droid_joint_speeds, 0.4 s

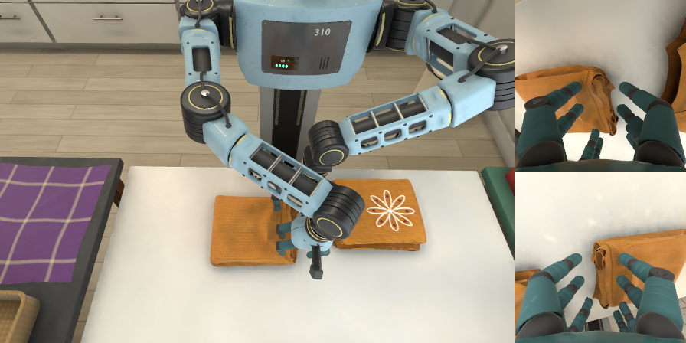R joints 89 -1 -96 55 -90 98 -33, 517 -13 52, -9 -22 -97, -1 -98 22, 49, tips 19 -33 131, 19 33 131, -19 33 131, -19 -32 131. L joints 108 20 -114 108 -83 55 161, 419 -18 54, 10 -22 -97, 23 95 -19, 50, tips 19 33 131, 19 -33 131, -19 -33 131, -19 33 131. Torso joints 595. Base. Camera 770 -92 749, -54 -2 -84, -2 100 -1

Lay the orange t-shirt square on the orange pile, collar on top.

[-0.04, -0.09, -0.09, -0.10, -0.05, 0.04, 0.00, 0.54, 0.000, 0.000, 0.000, 0.000, 0.002, 0.000, 0.000, 0.002, 0.000, 0.000, 0.000, 0.000, -0.10, 0.09, -0.04, 0.02, -0.07, -0.18, 0.18, 0.52, 0.000, 0.000, 0.000, 0.000, 0.000, 0.000, 0.000, -0.003, 0.000, 0.000, 0.003, 0.000, 0.000, 0.000, 0.000, 0.000]
